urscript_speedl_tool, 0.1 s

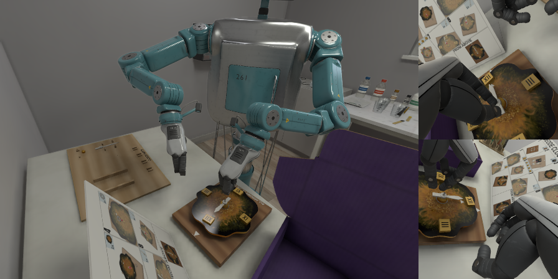R -59 370 457, 11 99 4, 13 3 -99, 8, tips 18 30 106, 18 64 108, 6 43 74. L 75 394 409, 2 100 9, 62 -8 78, 0, tips 15 -38 125, 16 -56 126, 6 -43 74. Base. Camera 1288, 2 50 87, 100 -5 0

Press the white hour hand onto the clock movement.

speedl(in_tool([-0.185, -0.131, 0.007, -0.16, -0.01, 1.25]), a=5) # right
rq_move(233) # right
set_thumb([0.000, 0.000, 0.000]) # right
set_index([0.000, 0.000, 0.000]) # right
set_middle([0.000, 0.000, 0.000]) # right
speedl(in_tool([-0.013, -0.049, 0.016, -0.13, -0.13, 0.26]), a=5) # left
rq_move(255) # left
set_thumb([0.000, 0.000, 0.000]) # left
set_index([0.000, 0.000, 0.000]) # left
set_middle([0.000, 0.000, 0.000]) # left
set_base([0.000, 0.000, 0.00])
